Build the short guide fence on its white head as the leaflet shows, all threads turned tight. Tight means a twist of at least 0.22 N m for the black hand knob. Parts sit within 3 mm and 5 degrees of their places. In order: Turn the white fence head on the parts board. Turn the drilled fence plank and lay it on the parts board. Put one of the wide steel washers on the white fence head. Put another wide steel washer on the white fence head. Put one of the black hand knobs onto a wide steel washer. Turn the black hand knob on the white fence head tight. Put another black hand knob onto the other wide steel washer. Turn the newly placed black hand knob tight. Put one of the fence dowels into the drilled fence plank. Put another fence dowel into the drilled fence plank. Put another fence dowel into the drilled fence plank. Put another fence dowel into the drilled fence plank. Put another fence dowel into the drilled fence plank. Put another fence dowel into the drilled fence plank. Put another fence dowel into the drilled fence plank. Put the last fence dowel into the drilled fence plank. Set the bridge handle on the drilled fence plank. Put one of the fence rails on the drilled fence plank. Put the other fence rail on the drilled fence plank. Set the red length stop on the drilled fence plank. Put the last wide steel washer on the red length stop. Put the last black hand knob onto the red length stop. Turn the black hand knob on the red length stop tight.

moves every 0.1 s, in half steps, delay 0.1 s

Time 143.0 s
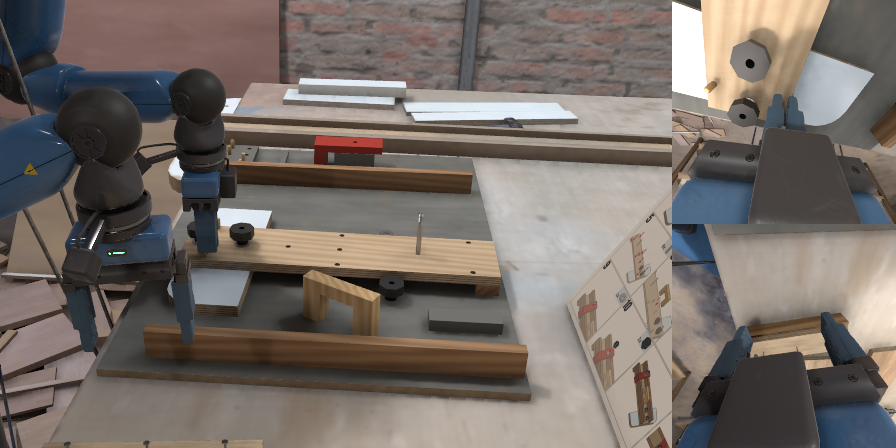C528 R448624407506600500599494509090e369592407 L452644491500600501503501400007e381588527

hold
hold
L499504498
L499510498498500501513
hold
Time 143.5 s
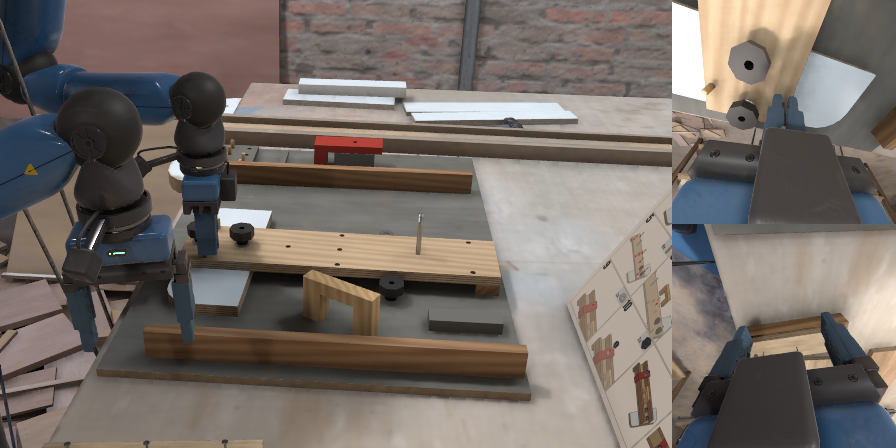C528 R448624407506600500599494509090e369592407 L452645491500600501503501400007e381588527

hold
L501502498
hold
hold
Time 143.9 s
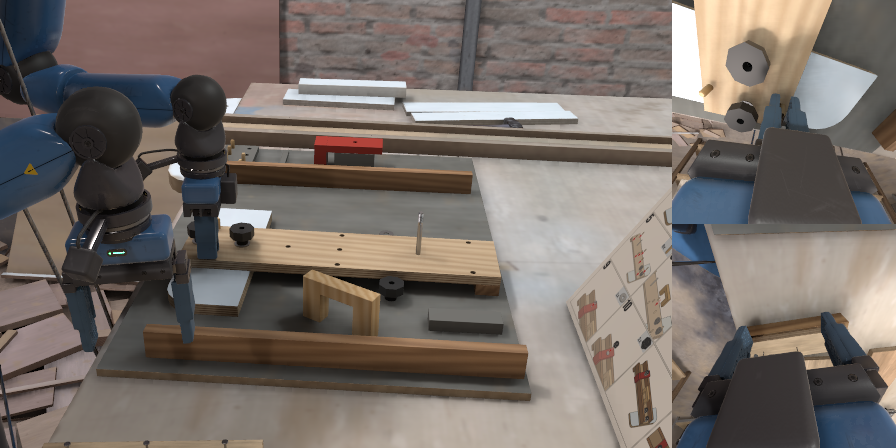C528 R448624407506600500599494509090e369593407 L453646491500600500503500400020e381588526

L500496500
L498474501
L502452506
L521450529
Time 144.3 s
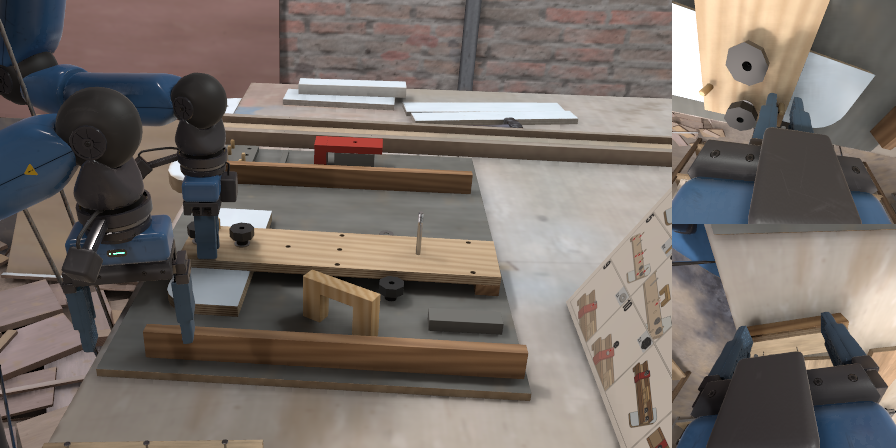C528 R448624407506600500599494509090e369592407 L453642491500600500503500400020e381588526

L545462557
L559480582
L564494600
L559502611502502499500
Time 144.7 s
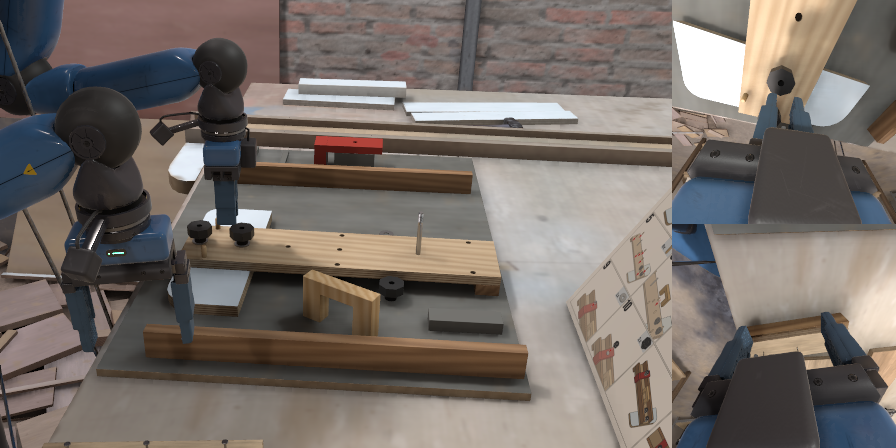C528 R448624407506600500599494509090e369592407 L464635508500600499503499400020e386591513

L547506619
L534508624
L522508625
L509508625
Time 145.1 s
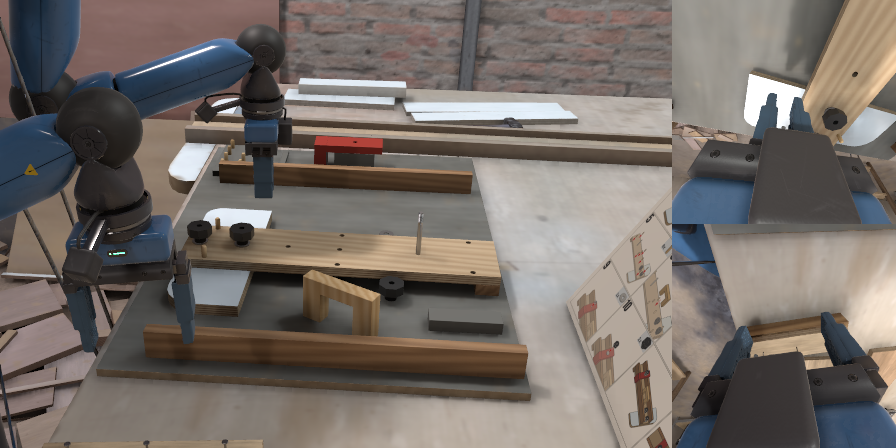C528 R448624407506600500599494509090e369592407 L472637531500600499502499400020e399593508

L499510626
L487510627
L476508627
L467508623
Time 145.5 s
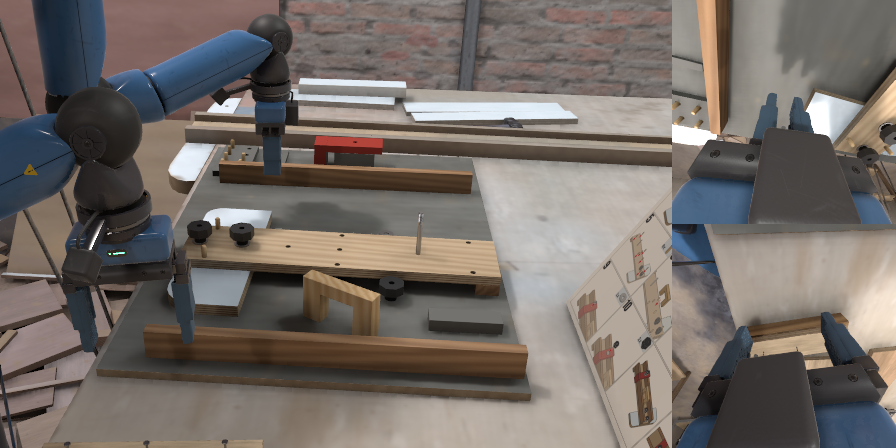C528 R448624407506600500599494509090e369592407 L471639559500600499502499400020e410594512

L459508619
L452512617
L449518612502502501500
L455530591
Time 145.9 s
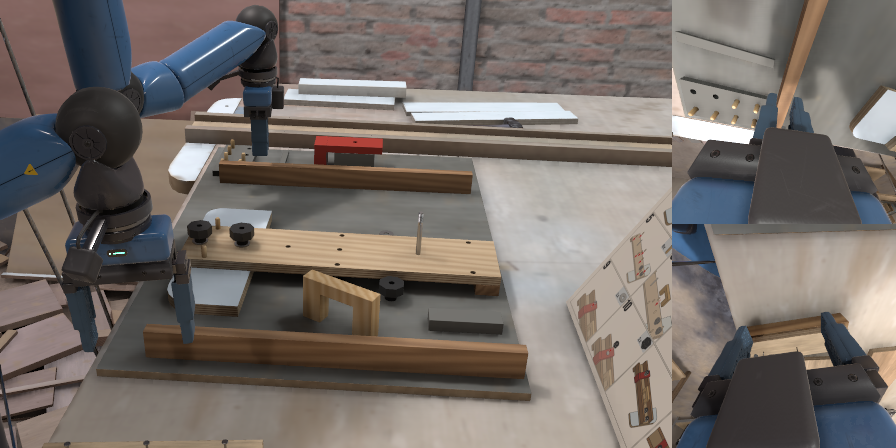C528 R448624407506600500599494509090e369592407 L462641585501600499502499400020e417593522

L466542567
L481544535
L493536511
L500520500
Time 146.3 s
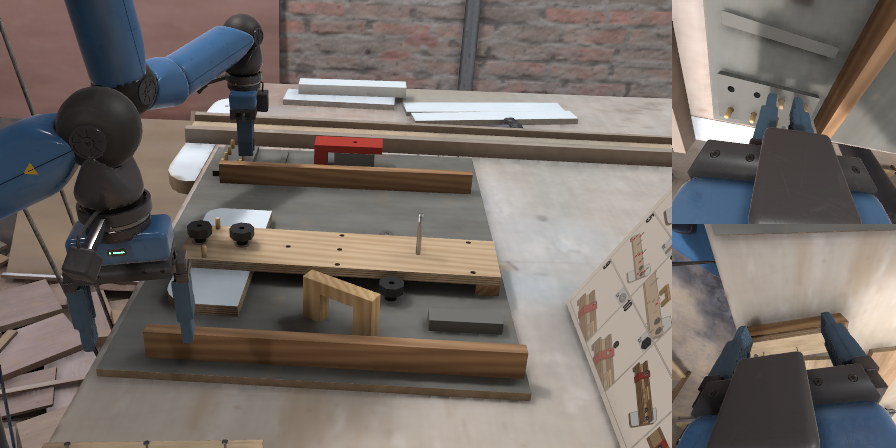C528 R448624407506600500599494509090e369592407 L456650597500600499501499400020e418593526

hold
L500500500
hold
L500500500500500500480
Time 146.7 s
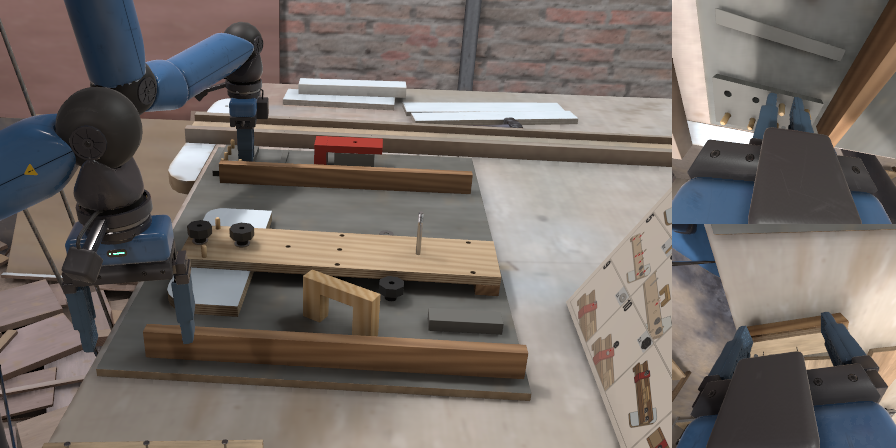C528 R448624407506600500599494509090e369592407 L456651596500600500501500400020e418593526

L500500500
hold
hold
hold
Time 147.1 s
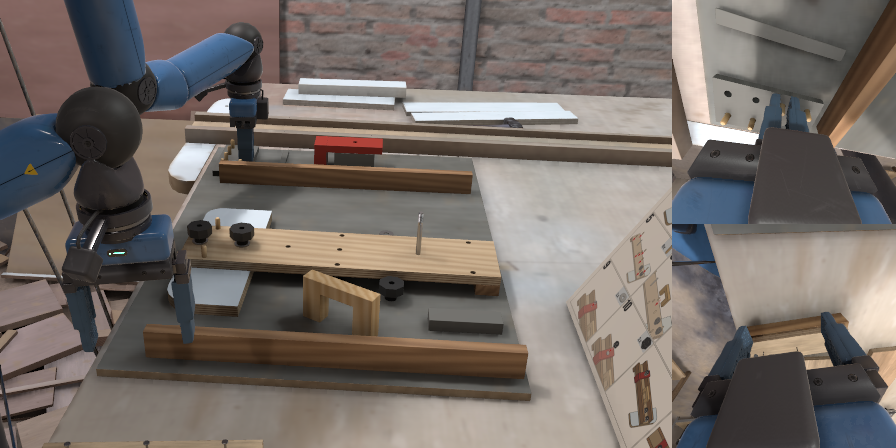C528 R448624407506600500599494509090e369592407 L456651596500600500501500400007e418593526

hold
L500498500
L500486500
L501470498
L505452482
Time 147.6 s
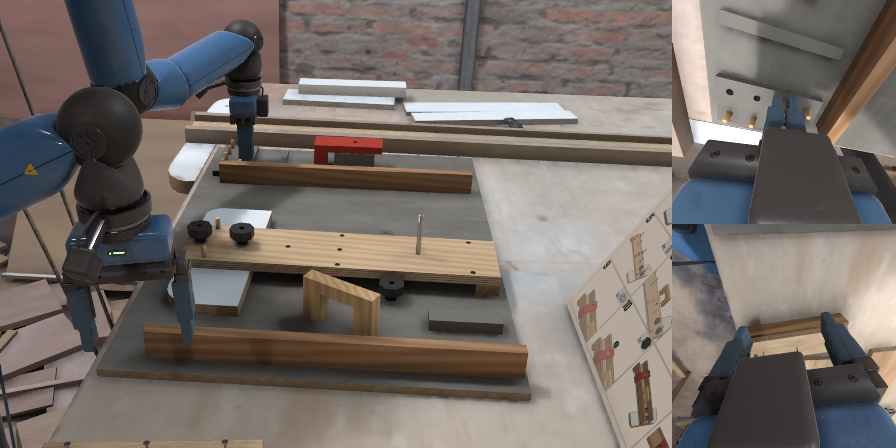C528 R448624407506600500599494509090e369592407 L456648596500600500501500400007e418593526

L511440461
L521444431500502500500
L527460404
L531482390498502501500
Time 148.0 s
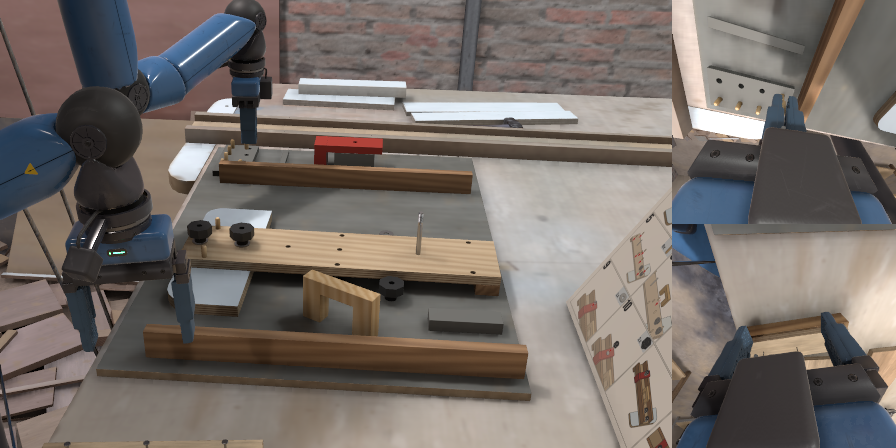C528 R448624407506600500599494509090e369592407 L460636582500600501500501400007e415594518

L534500387498504501500
L534506385
L534506385498502499500
L534506385498502499500
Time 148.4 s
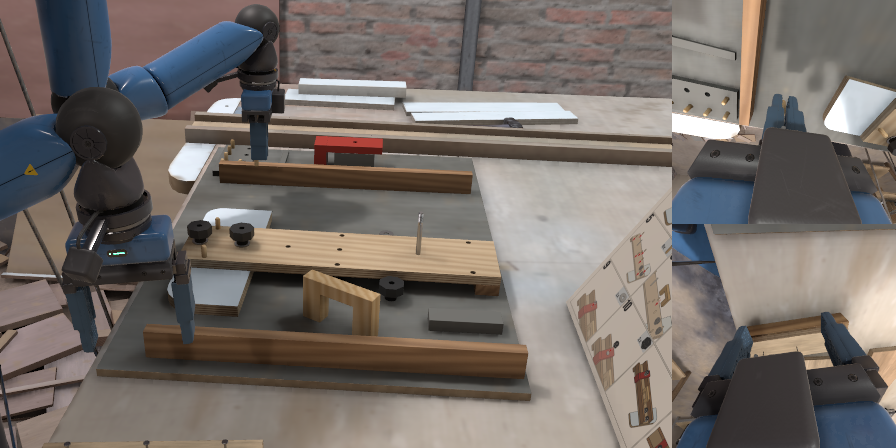C528 R448624407506600500599494509090e369592407 L468637557499600501498501400007e406594508

L534506385499502498500
L534504385499504498500
L534504385
L534506385496502499500
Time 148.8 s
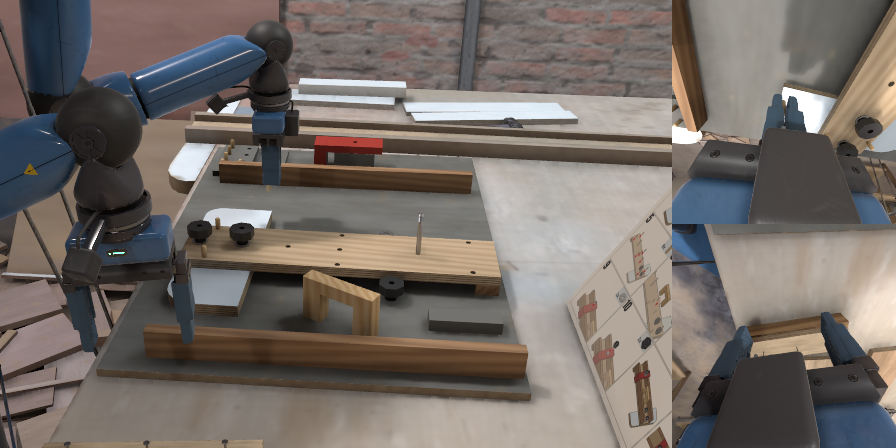C528 R448624407506600500599494509090e369592407 L475637531500600501496501400007e399593509

L534506385496502501500
L533504389498502501500
L530504394498504499500
L525502417
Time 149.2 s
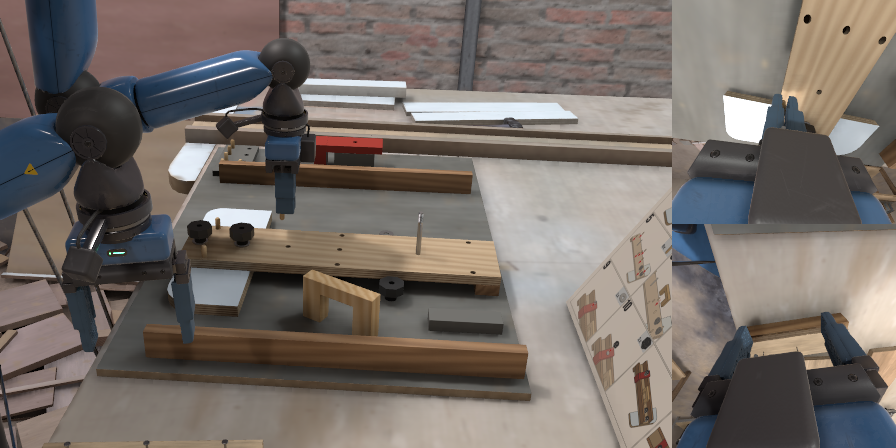C528 R448624407506600500599494509090e369592407 L482638507500600501494501400007e403594512

L516502445
L508502470
hold
hold
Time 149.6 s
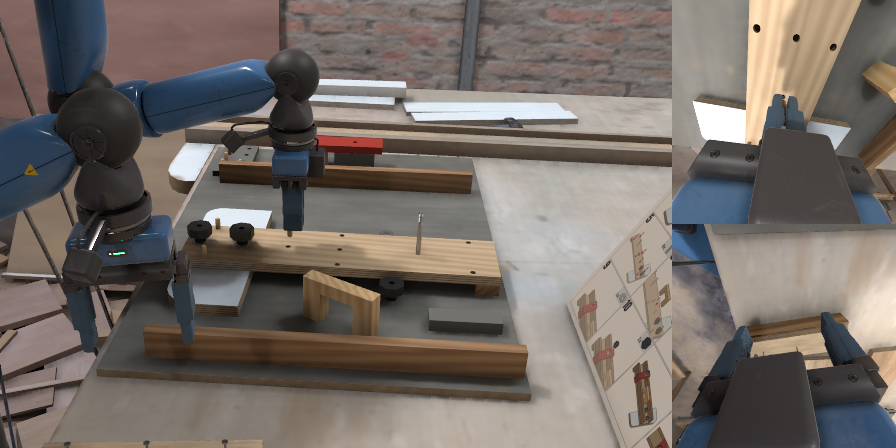C528 R448624407506600500599494509090e369592407 L484639499500600500493500400007e406594513

hold
L498508499
L494518500
L496518499
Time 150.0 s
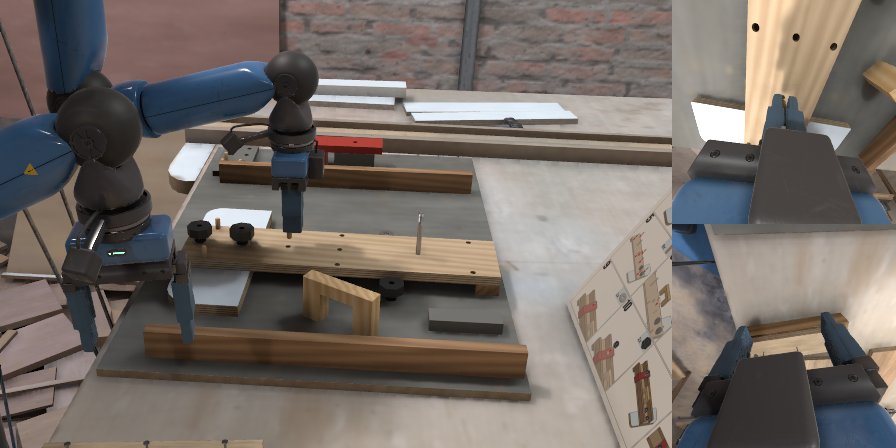C528 R448624407506600500599494509090e369592407 L483641499500600500493500400007e405594513

L498512501
L500510500
L500508500
L500508500
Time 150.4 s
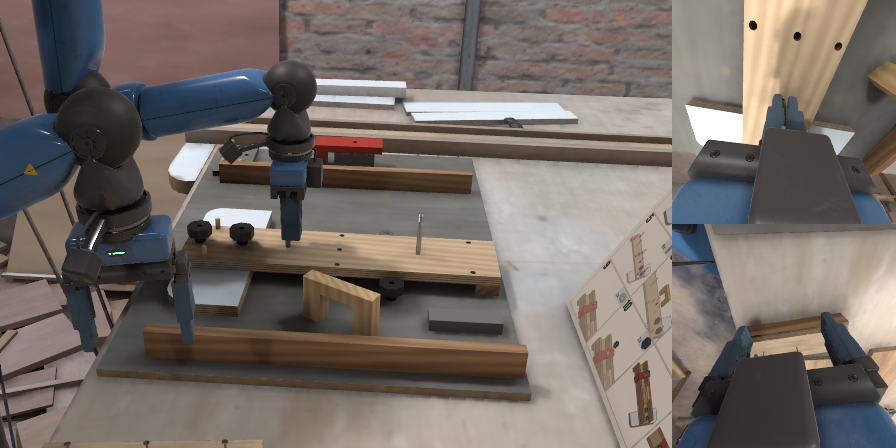C528 R448624407506600500599494509090e369592407 L483643499500600500493500400007e405594513

L500508500
hold
hold
hold
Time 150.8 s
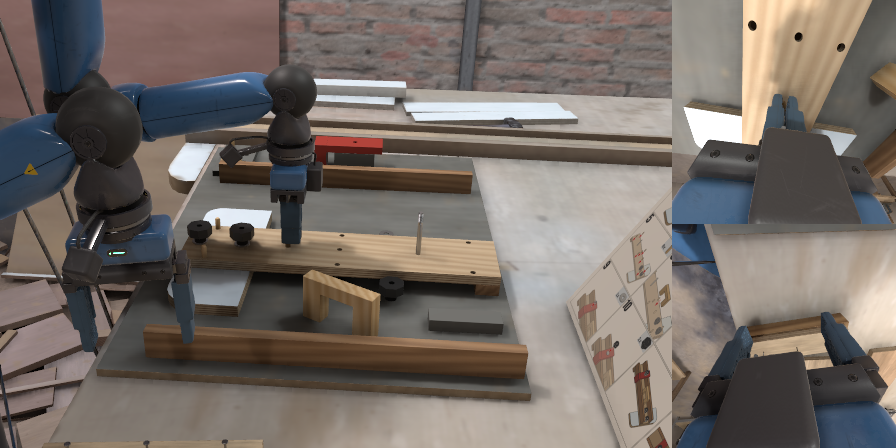C528 R448624407506600500599494509090e369592407 L483644500500600500493500400007e405594513

L499506498
L499510498500500500513
L499508498
hold
hold
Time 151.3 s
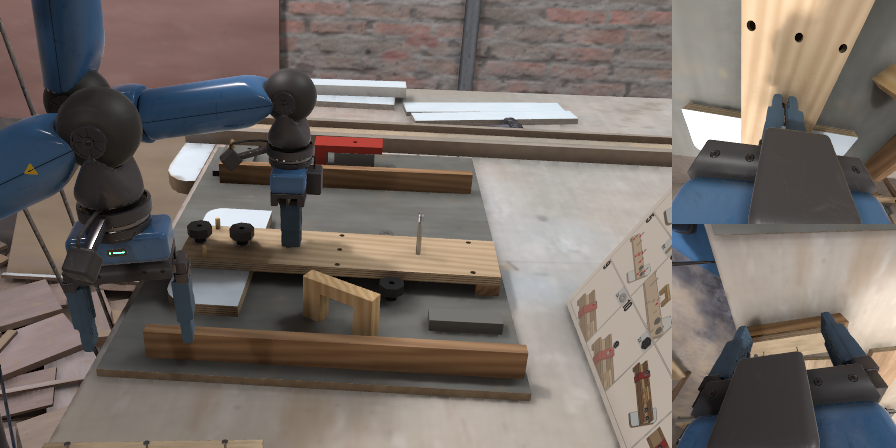C528 R448624407506600500599494509090e369592407 L483646500500600500493500400012e405594513

hold
hold
L500498500
L500484500
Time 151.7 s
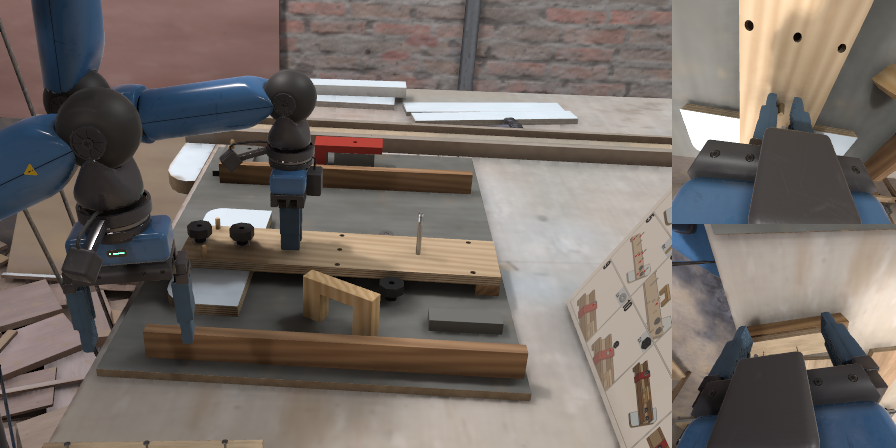C528 R448624407506600500599494509090e369592407 L483646499500600500493500400020e405594513

L499468504
L498462528
L492466557500498500500
L485482586
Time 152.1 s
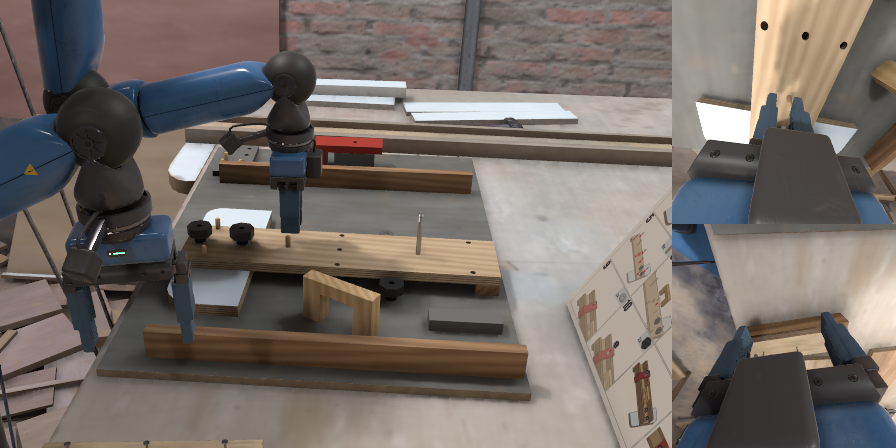C528 R448624407506600500599494509090e369592407 L482638506500600500494500400020e404594512

L480496606501498502500
L475504615501496502500
L471506616
L468504614502498499500
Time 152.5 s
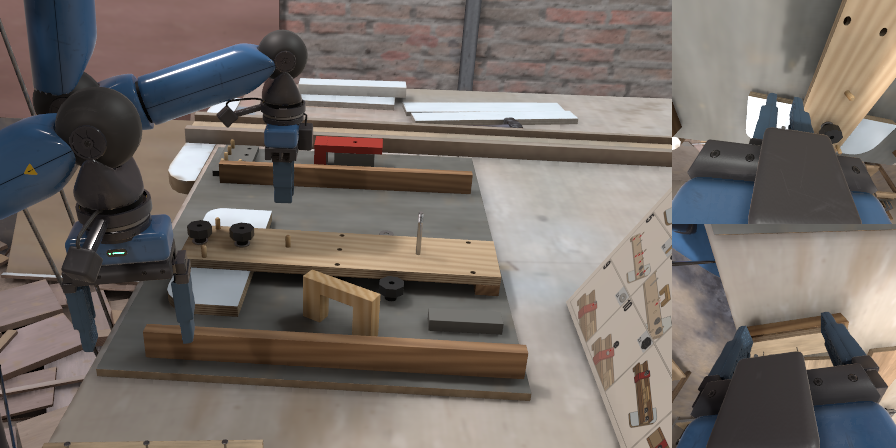C528 R448624407506600500599494509090e369592407 L476638533500600499496499400020e402594509

L466504615502496499500
L464504614502496501500
L461504612
L457506612502498501500
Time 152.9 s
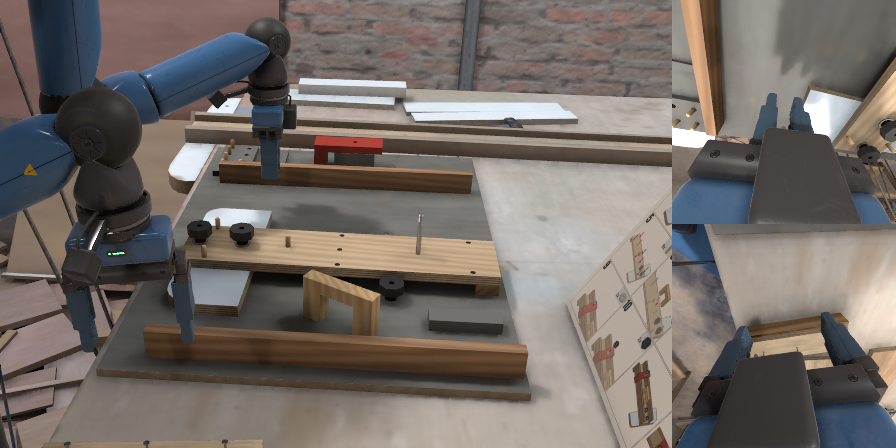C528 R448624407506600500599494509090e369592407 L470639555500600499498499400020e406594509

L455504612502496501500
L452504611
L451506605502498501500
L458520588
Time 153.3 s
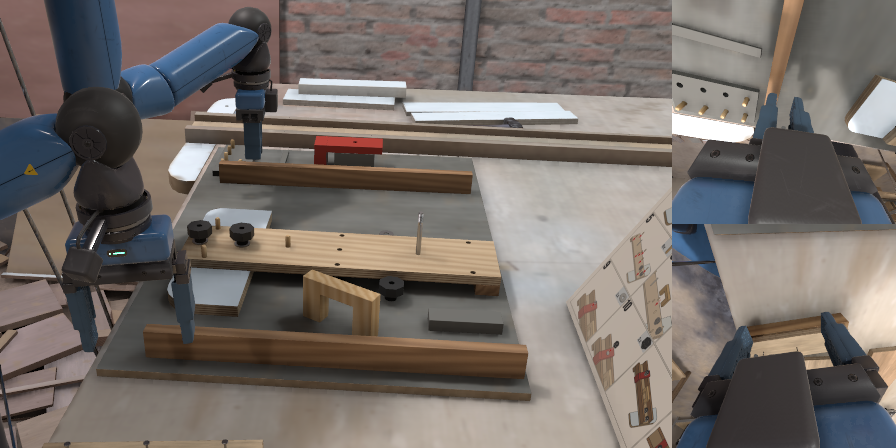C528 R448624407506600500599494509090e369592407 L459640579500600499500499400020e413594516

L471534563502498501500
L485546532
L495550510
L500534500
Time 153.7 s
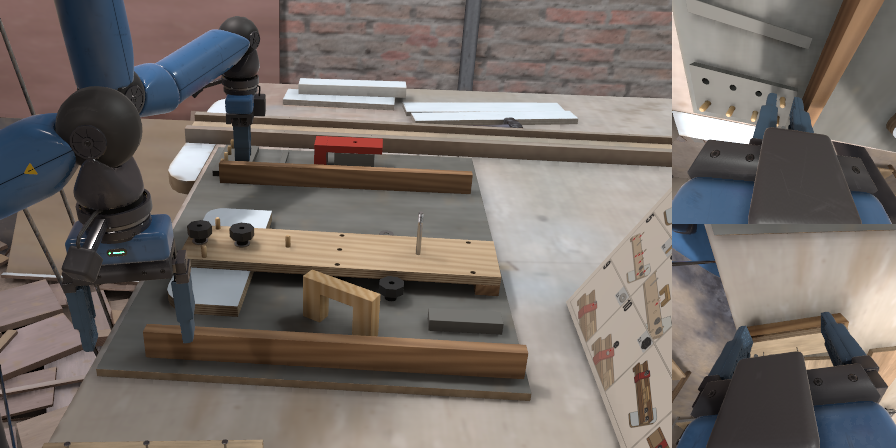C528 R448624407506600500599494509090e369592407 L455650588500600499501499400020e415594519

L502510499502500499500
L500500500
hold
L500500500500500500480
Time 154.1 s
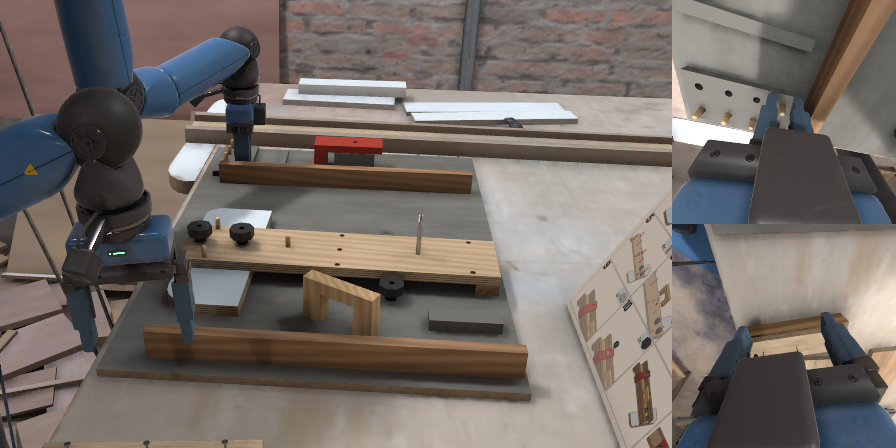C528 R448624407506600500599494509090e369592407 L455651588500600500501500400020e415594519

hold
hold
hold
hold
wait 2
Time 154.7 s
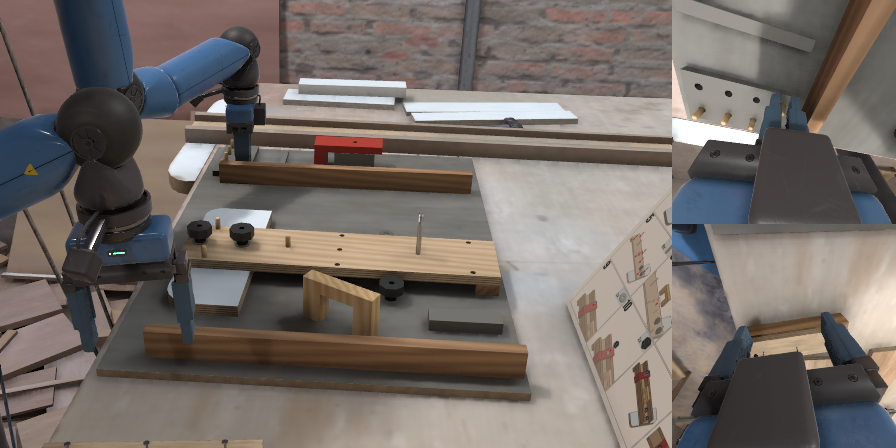C528 R448624407506600500599494509090e369592407 L455651588500600500501500400007e415594519

hold
L500498500
L500486500
L501468498
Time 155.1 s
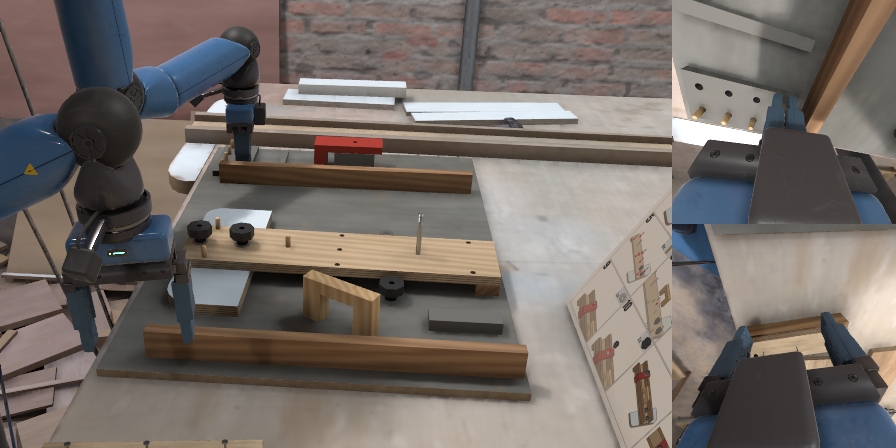C528 R448624407506600500599494509090e369592407 L455650588500600500501500400007e415594519

L507444488
L517428474
L537436443
L557454412498502501500
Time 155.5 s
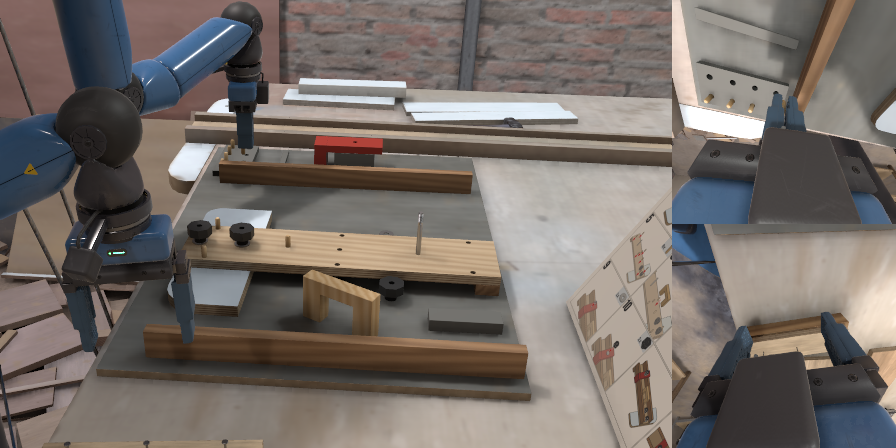C528 R448624407506600500599494509090e369592407 L461635579500600501501501400007e414594517

L566476396
L567492392
L567502392498502499500
L569508391
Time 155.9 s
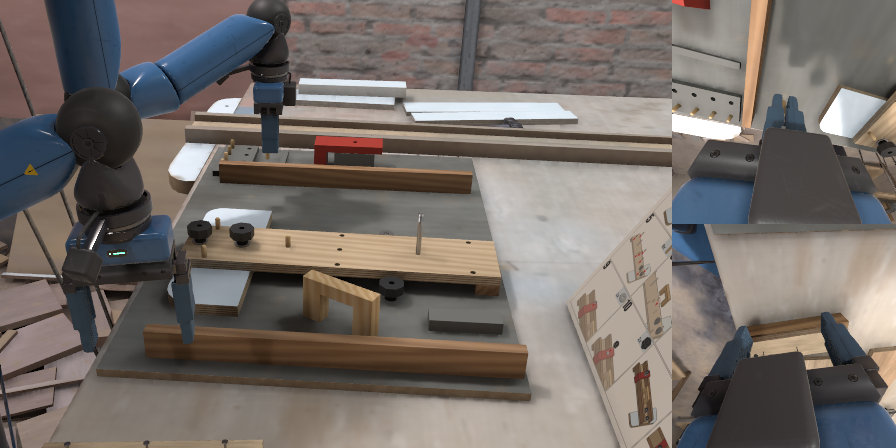C528 R448624407506600500599494509090e369592407 L474633558499600501500501400007e411594513

L569512391
L567514392499502498500
L570512393
L570512393
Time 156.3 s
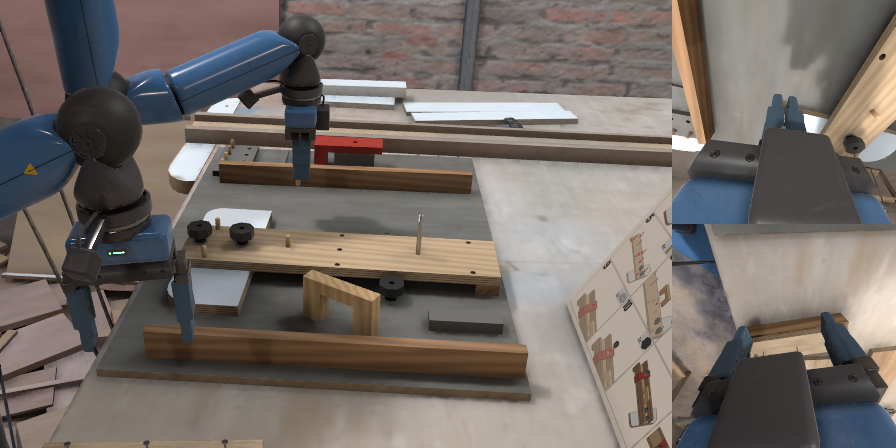C528 R448624407506600500599494509090e369592407 L489636534500600501498501400007e414594513

L568512393498502501500
L565510398
L553508419
L535506443498500499500
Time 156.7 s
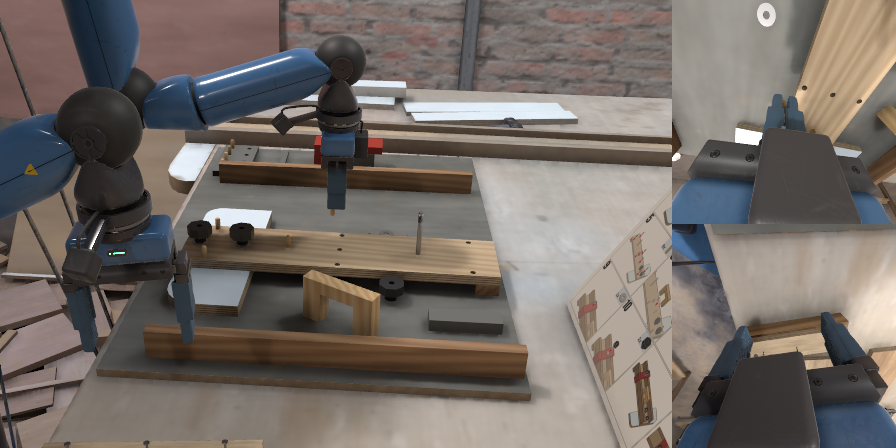C528 R448624407506600500599494509090e369592407 L503638513499600501497501400007e424593512

L516502472
L504500493
hold
hold
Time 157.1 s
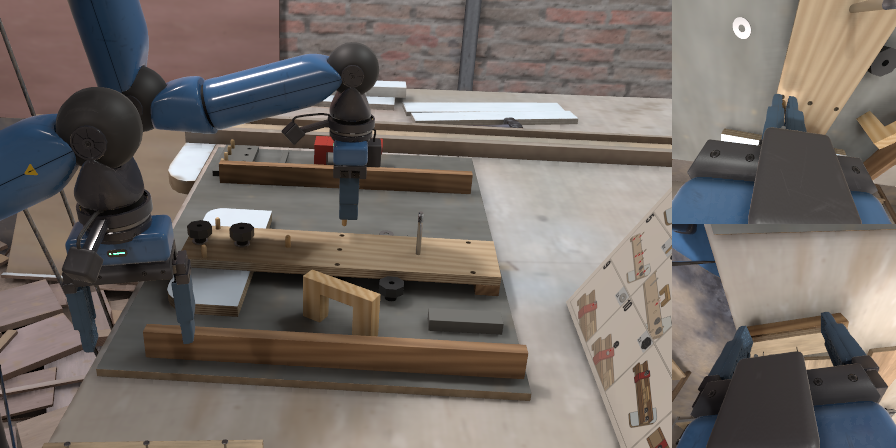C528 R448624407506600500599494509090e369592407 L505638509500600500498500400007e426593511

L496510501
L494518500
L496516499
L498512501
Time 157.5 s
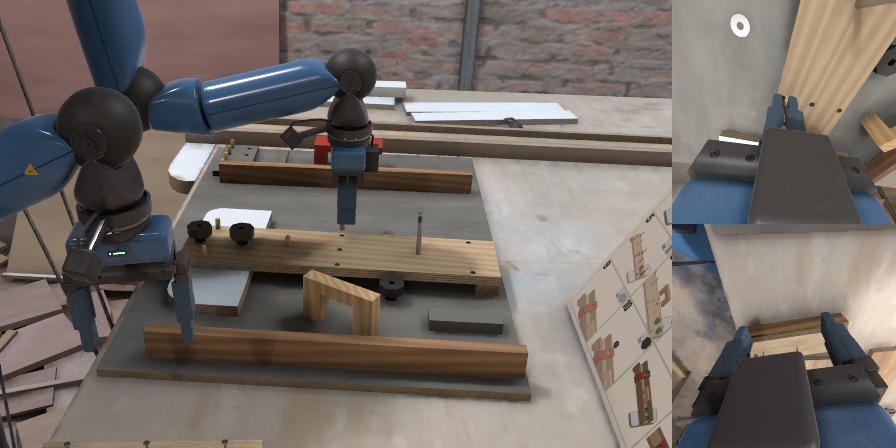C528 R448624407506600500599494509090e369592407 L504641509500600500498500400007e425593511

L498510501
L500510500
L500508500
L500506500
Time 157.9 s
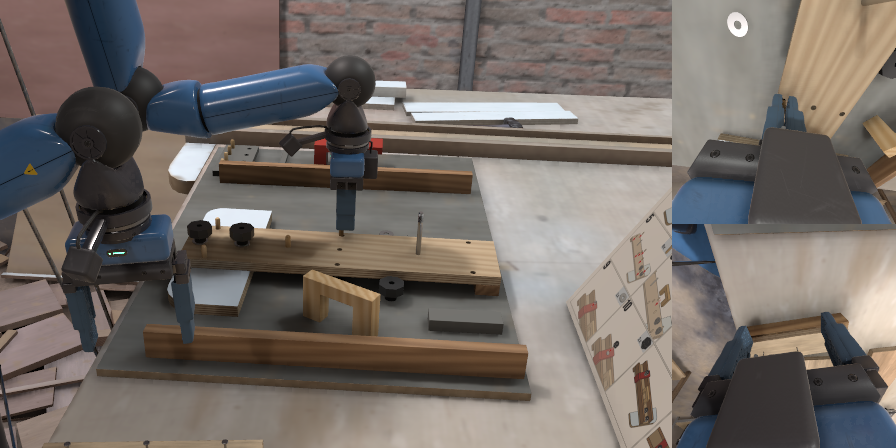C528 R448624407506600500599494509090e369592407 L504643509500600500498500400007e425593512

L500504500
hold
hold
hold
L498506501
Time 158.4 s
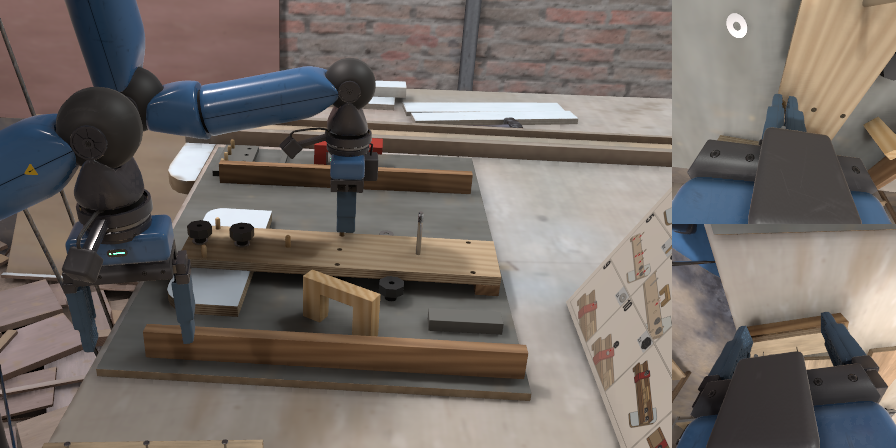C528 R448624407506600500599494509090e369592407 L504644509500600500498500400007e424593512

L498510501500500500513
L498508501
hold
hold
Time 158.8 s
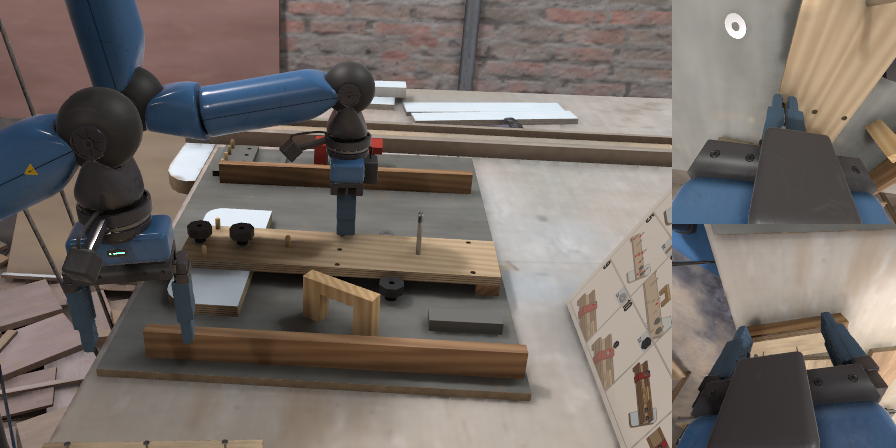C528 R448624407506600500599494509090e369592407 L504646509500600500497500400007e424593512

hold
hold
L502496499
L502484499
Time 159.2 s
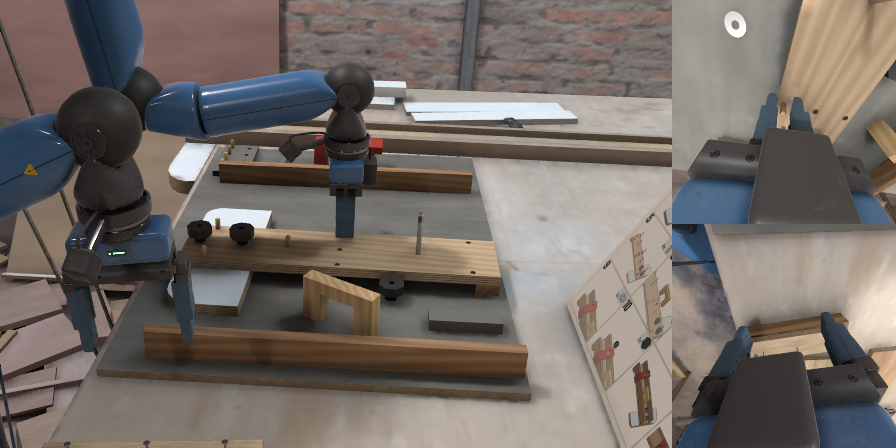C528 R448624407506600500599494509090e369592407 L504646510500600500498500400020e424593512

L497470503
L486464523
L474466550
L459480577
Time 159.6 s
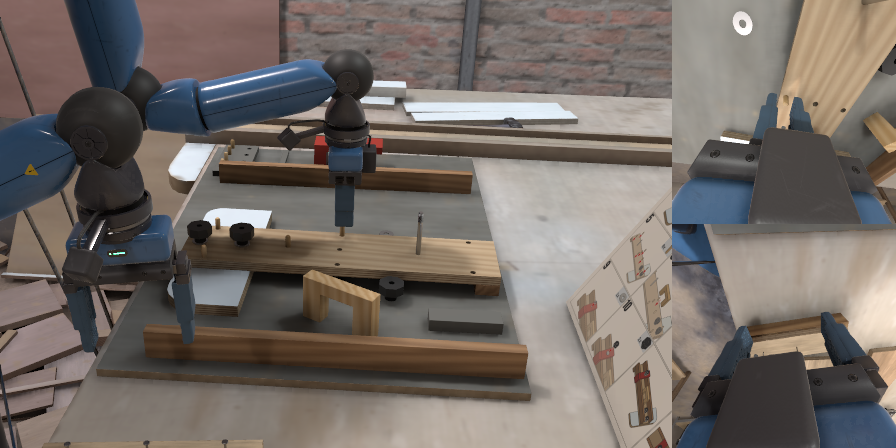C528 R448624407506600500599494509090e369592407 L501638515500600500498500400020e422593512

L448496596
L444504603
L444504605501498502500
L444504605
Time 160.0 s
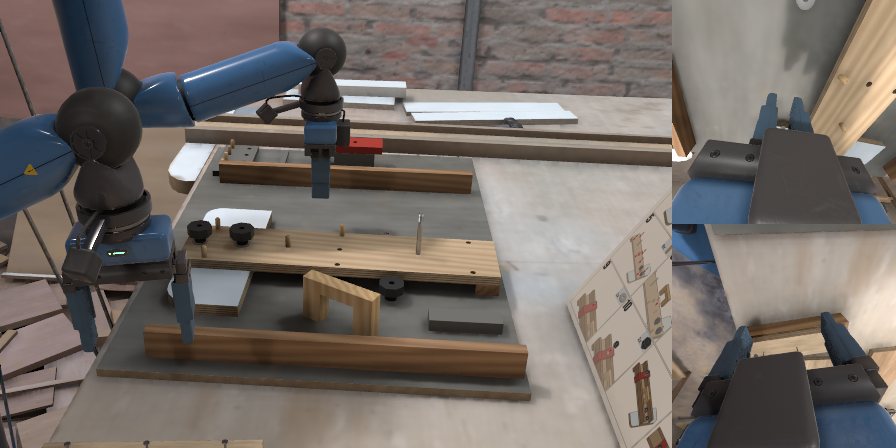C528 R448624407506600500599494509090e369592407 L491638534500600499498499400020e415594513

L444504605
L442506606502498499500
L442506606
L444506603
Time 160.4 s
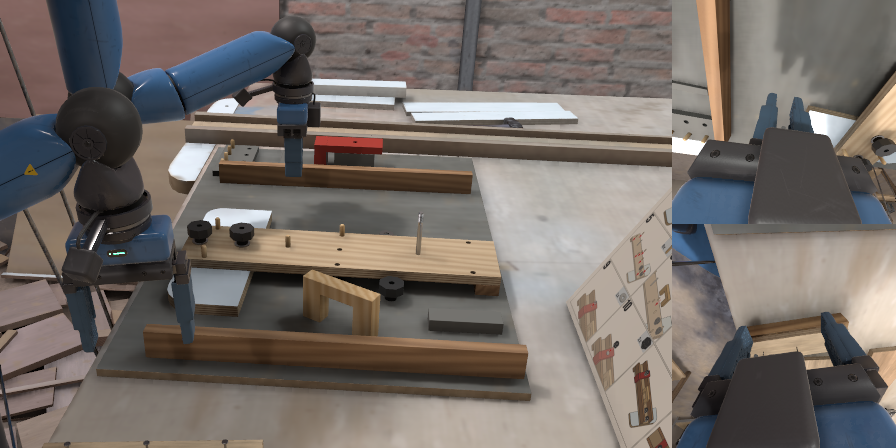C528 R448624407506600500599494509090e369592407 L478639558501600499499499400020e413594514

L444504605
L445504607502498501500
L445506607
L444508605
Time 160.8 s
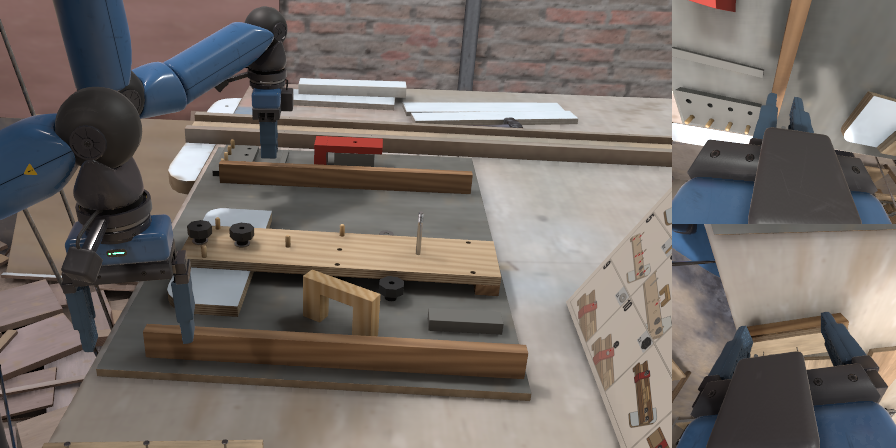C528 R448624407506600500599494509090e369592407 L466640581501600499500499400020e417593521

L444508605
L445508607
L446510602502498501500
L457522584
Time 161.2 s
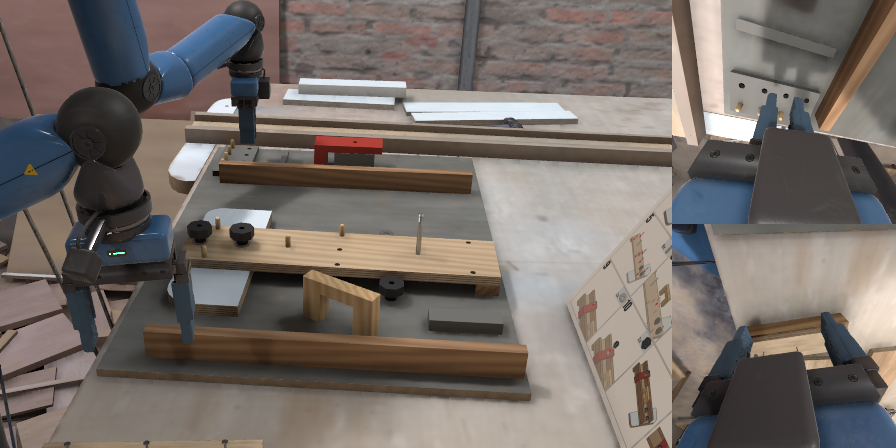C528 R448624407506600500599494509090e369592407 L454642604501600499500499400020e420591534

L469534562
L483538532
L497534509
L502520499
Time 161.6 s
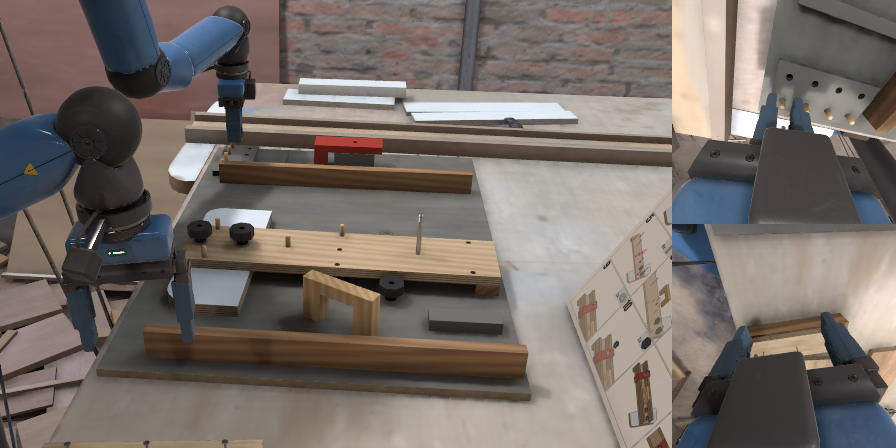C528 R448624407506600500599494509090e369592407 L448650615500600500501500400020e420589540

hold
L500500500
hold
L500500500500500500480
hold
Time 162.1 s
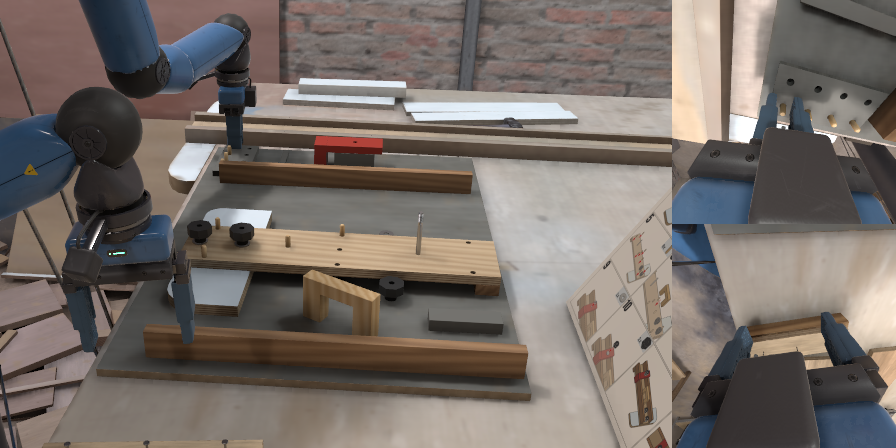C528 R448624407506600500599494509090e369592407 L448651615500600500501500400020e421589540

hold
hold
hold
hold
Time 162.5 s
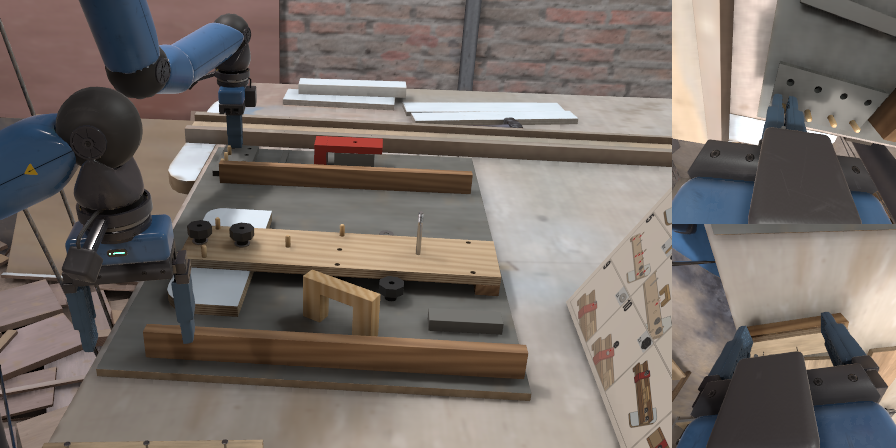C528 R448624407506600500599494509090e369592407 L448651615500600500501500400007e421589540

L498498501
L498486501
L501470498
L509452483
L518440463
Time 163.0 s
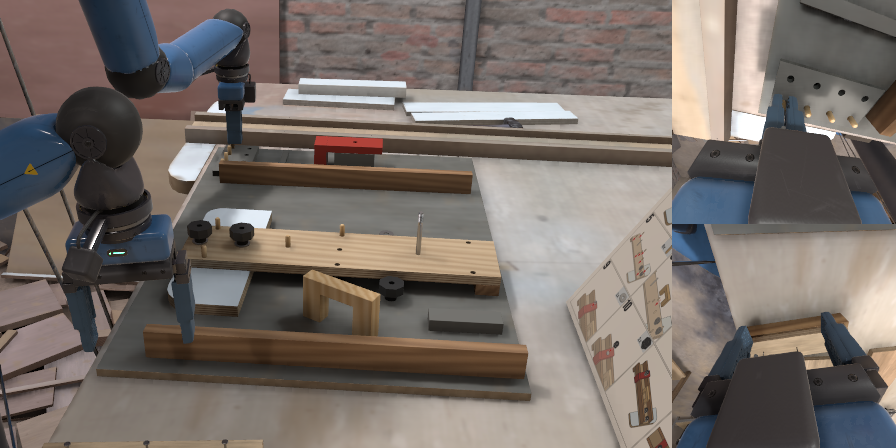C528 R448624407506600500599494509090e369592407 L449646614500600500501500400007e420590538

L531450432
L546468404498502501500
L553478394
L553480392
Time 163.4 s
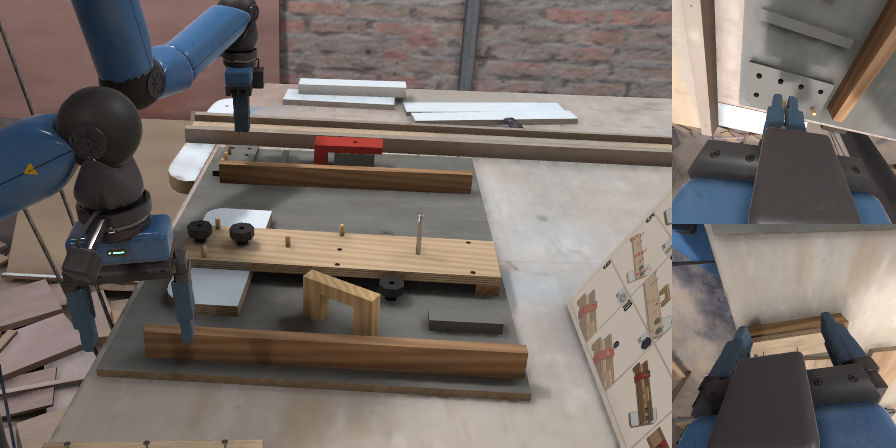C528 R448624407506600500599494509090e369593407 L456637598500600501500501400007e419593526

L552484390498502499500
L552490390
L552496390498502501500
L554500389
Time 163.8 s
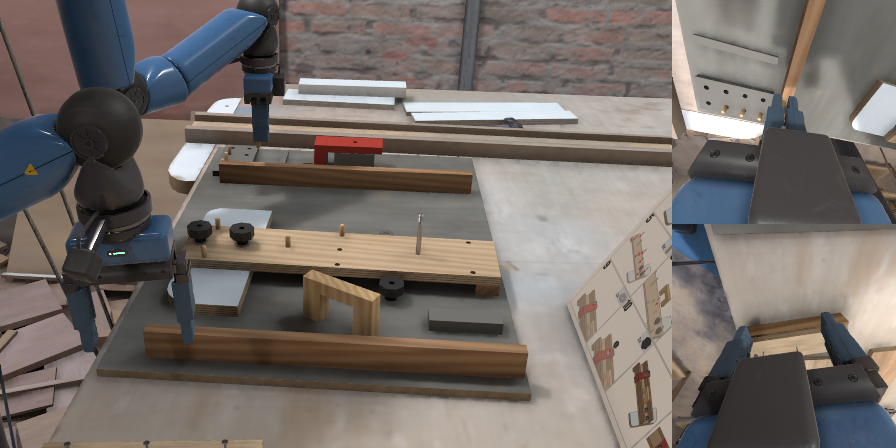C528 R448624407506600500599494509090e369592407 L468634573500600500499500400007e414594516

L554500389499502498500
L554500389
L554500389498502499500
L553500392
